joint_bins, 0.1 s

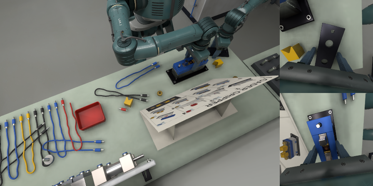R joints 94 17 -87 103 -85 92 -4, 393 -2 74, 0 1 -100, -100 0 0, 56. L joints 88 57 -92 129 87 -87 -47, 346 198 12, 0 0 -100, -87 50 -1, 68. Torso joints 246. Base. Camera 693 -380 667, -39 13 -91, 40 92 -4

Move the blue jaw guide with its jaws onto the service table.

128 128 128 128 128 128 128 106 128 128 128 128 128 128 128 165 128 128 128 128
